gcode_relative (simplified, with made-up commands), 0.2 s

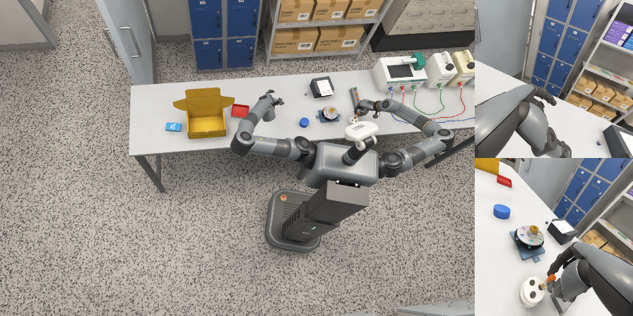R 550 -178 988, -8 7 -99, 68 73 0, 0, tips 15 37 123, 24 58 124, 6 45 63, -14 43 56. L 490 344 1099, 55 -59 -59, -67 -74 11, 53, tips 17 1 123, 28 -93 125, 6 -44 75, -13 -40 67. Base. Camera -555 451 2639, 38 3 -93, 17 -98 3

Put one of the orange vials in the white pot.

T1 G91 G1 X0.0 Y-0.6 Z-0.9
T2 G91 G1 X0.0 Y0.0 Z0.0 A0.0 B0.0 C0.0 S52.9
